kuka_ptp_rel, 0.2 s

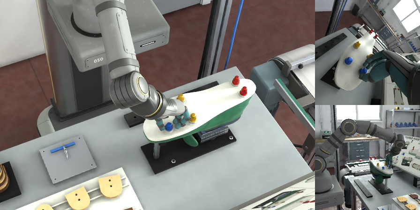R joints 17 35 6 78 34 74 -106, 525 0 192, 0 -1 -100, 12 99 -1, 22, tips 12 22 105, 20 56 105, 6 57 106. Torso joints 570. Base. Camera 1104 -370 1223, -51 29 -81, 44 90 5

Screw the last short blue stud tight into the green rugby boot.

PTP_REL {A1 -1.09, A2 6.28, A3 1.75, A4 -10.38, A5 -5.63, A6 10.41, A7 -8.11}
GRIP(22.3)
